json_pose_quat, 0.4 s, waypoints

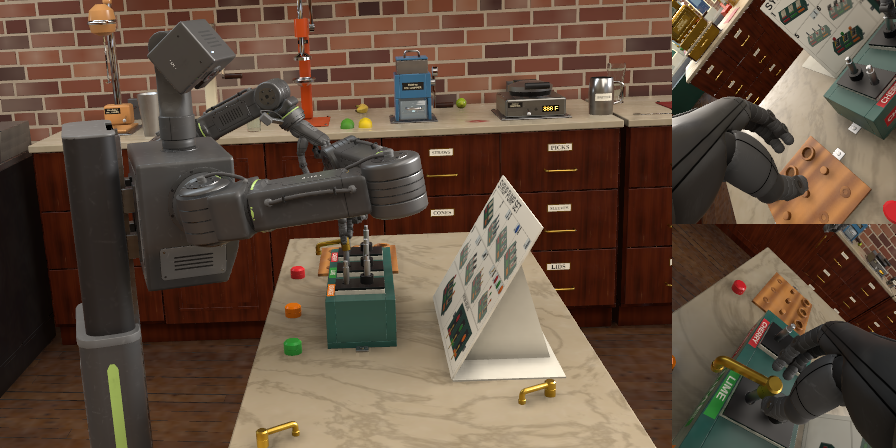R 369 36 973, -1 0 -100, 37 93 0, 26, tips 13 20 105, 20 59 106, 5 59 105, -8 34 56, -18 33 50. L 391 333 1051, 1 0 -100, -85 52 0, 33, tips 12 -17 105, 20 -62 105, 5 -62 105, -8 -34 55, -18 -33 50. Base. Camera -111 -1643 1448, 26 93 -25, 96 -28 -5
{"right": {"position": [0.369, 0.036, 0.973], "rotation": [0.007, -0.190, -0.982, -0.001], "gripper": 0.026, "thumb": [0.013, 0.020, 0.105], "index": [0.020, 0.059, 0.106], "middle": [0.005, 0.059, 0.105], "ring": [-0.008, 0.034, 0.056], "little": [-0.018, 0.033, 0.050]}, "left": {"position": [0.391, 0.333, 1.051], "rotation": [0.002, -0.488, 0.873, -0.002], "gripper": 0.033, "thumb": [0.012, -0.017, 0.105], "index": [0.020, -0.062, 0.105], "middle": [0.005, -0.062, 0.105], "ring": [-0.008, -0.034, 0.055], "little": [-0.018, -0.033, 0.050]}, "base": [0.000, 0.000, 0.000]}

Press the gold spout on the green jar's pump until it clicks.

{"right": {"position": [0.377, 0.057, 0.985], "rotation": [0.000, -0.189, -0.982, -0.001], "gripper": 0.027, "thumb": [0.012, 0.020, 0.105], "little": [-0.017, 0.033, 0.050]}, "left": {"rotation": [0.002, -0.488, 0.873, -0.001], "gripper": 0.032, "index": [0.021, -0.062, 0.105], "ring": [-0.009, -0.034, 0.055], "little": [-0.017, -0.033, 0.049]}, "base": [0.000, 0.000, 0.001]}
